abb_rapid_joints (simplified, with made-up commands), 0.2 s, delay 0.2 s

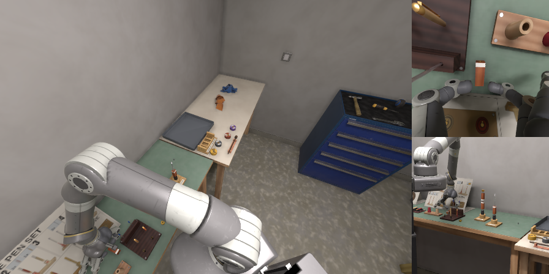R joints -41 62 18 96 -39 30 -61, 360 466 891, -4 4 -100, -67 74 5, 30, tips 0 -28 158, 30 125 157, 0 25 160, -30 125 157. Torso joints 964. Base. Camera 10 118 1834, 60 -33 -73, -48 -88 0
MoveAbsJ [-41.3,61.8,18.4,96.3,-38.7,30.2,-61.2], v10, fine, tool0;
g_MoveTo 30.0;
Set_thumb [0.0,-27.9,158.0];
Set_index [30.3,124.6,156.9];
Set_middle [0.0,25.4,160.2];
Set_ring [-30.3,124.8,156.8];
Set_torso [964.4];
Set_base [0.0,0.0,0.0];

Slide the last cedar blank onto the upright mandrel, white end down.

MoveAbsJ [-42.2,64.7,17.4,94.6,-38.8,28.5,-60.0], v60, fine, tool0;
g_MoveTo 24.9;
Set_thumb [0.0,-25.9,157.3];
Set_index [30.3,124.3,157.6];
Set_middle [0.0,22.9,159.7];
Set_ring [-30.3,122.8,157.8];
